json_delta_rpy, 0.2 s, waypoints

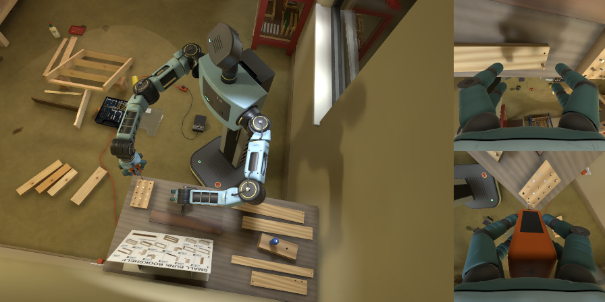R 573 -12 275, 1 -1 -100, 100 -5 2, 34, tips 19 -23 130, 19 27 131, -19 24 131, -19 -25 131. L 460 190 98, -6 -27 -96, 76 -64 13, 80, tips 19 48 131, 19 -48 131, -19 -48 131, -19 48 131. Base. Camera 577 520 1441, -31 -27 -91, -78 63 8

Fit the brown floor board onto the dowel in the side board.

{"right": {"position": {"x": 0.0, "y": -0.1, "z": 0.7}, "grip": 0.17, "thumb": {"thumb_x": -1.0, "thumb_y": 38.4, "thumb_z": -20.2}, "index": {"index_x": 2.0, "index_y": -55.9, "index_z": -52.8}, "middle": {"middle_x": 3.0, "middle_y": -53.9, "middle_z": -47.9}, "ring": {"ring_x": 3.0, "ring_y": 55.0, "ring_z": -51.0}}, "left": {"position": {"x": 1.6, "y": 18.0, "z": 0.0}, "rotation": {"roll": 1.5, "pitch": -3.1, "yaw": -11.5}, "thumb": {"thumb_x": 0.0, "thumb_y": 0.2, "thumb_z": 0.0}, "index": {"index_x": 0.0, "index_y": -0.3, "index_z": -0.2}, "middle": {"middle_x": 0.0, "middle_y": -0.4, "middle_z": 0.0}, "ring": {"ring_x": 0.0, "ring_y": 0.4, "ring_z": 0.0}}, "base": {"forward": -0.1, "left": -0.1, "turn_left": 0.0}}
